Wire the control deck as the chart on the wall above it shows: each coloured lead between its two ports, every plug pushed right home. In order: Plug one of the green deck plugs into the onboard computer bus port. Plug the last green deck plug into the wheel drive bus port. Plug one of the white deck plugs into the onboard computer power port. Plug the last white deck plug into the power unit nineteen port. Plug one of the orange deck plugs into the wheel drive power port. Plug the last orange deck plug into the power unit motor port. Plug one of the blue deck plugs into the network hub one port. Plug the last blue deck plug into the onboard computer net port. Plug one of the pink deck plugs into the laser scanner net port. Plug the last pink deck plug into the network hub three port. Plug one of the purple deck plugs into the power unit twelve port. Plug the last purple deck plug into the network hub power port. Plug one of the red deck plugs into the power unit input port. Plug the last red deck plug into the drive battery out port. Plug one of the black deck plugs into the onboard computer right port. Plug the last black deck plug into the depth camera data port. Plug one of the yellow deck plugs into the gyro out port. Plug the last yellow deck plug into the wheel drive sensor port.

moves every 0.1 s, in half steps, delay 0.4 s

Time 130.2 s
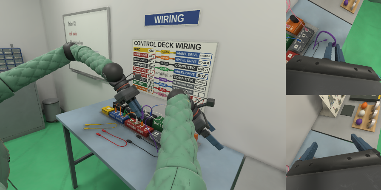C520 R570592373574566484478500402109e493568262 L496581392558576470454500411012e381524501

R369534536e517504539 L397590518
R377536535498500498500 L398588520
R387544528 L400588520
R407554524500498500500 L405584516
R427562520 L413576515e473560535
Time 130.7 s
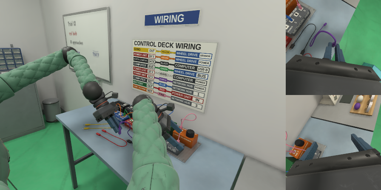C520 R538601382575564485480500402109e494570263 L471604397558576470454500411012e371531514

R442566515500500500500 L431560511
R452562512e512524538 L455538508
R463550510 L474518504
R475532505
R486514501 L498498500502500500500
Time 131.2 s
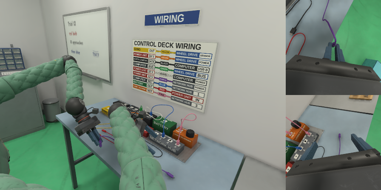C520 R514615389576563486481500402109e498573273 L448626402558576470454500411012e363547525

hold
hold
hold
hold
hold
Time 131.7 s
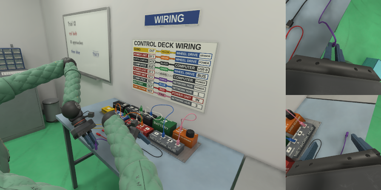C520 R507625390576563486481500402109e500578278 L444630403558576470454500411012e361551528

L498498498
hold
hold
hold
hold
